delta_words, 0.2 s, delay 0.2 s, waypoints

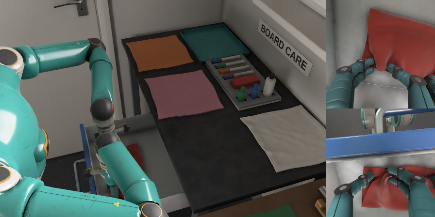R -172 917 590, -4 100 0, -26 -1 97, 31, tips 0 -24 145, 12 24 146, -12 24 146. L -197 917 738, 0 100 1, 41 1 -91, 29, tips 0 23 146, 12 -22 147, -12 -22 147. Base. Camera 1622, -1 68 73, 100 1 0

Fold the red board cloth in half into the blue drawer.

R near 4 tipright 1 open 8t500495500i500503501m500503501 L left 2 away 2 open 10t500505500i500495500m500495500 B501500500
